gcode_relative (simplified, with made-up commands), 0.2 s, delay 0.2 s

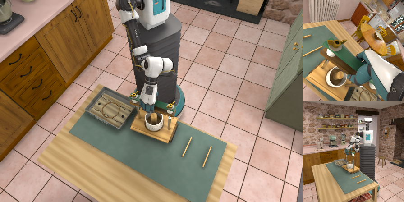R 537 -341 263, 1 1 -100, 69 -72 0, 34, tips 14 21 124, 21 70 125, 4 69 126, -12 67 122, -28 65 109. Base. Camera 1008 -579 1167, -47 23 -85, 52 86 -5

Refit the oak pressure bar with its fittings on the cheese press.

G91 G1 X0.1 Y0.3 Z-1.5 A0.0 B0.0 C0.0 S19.0
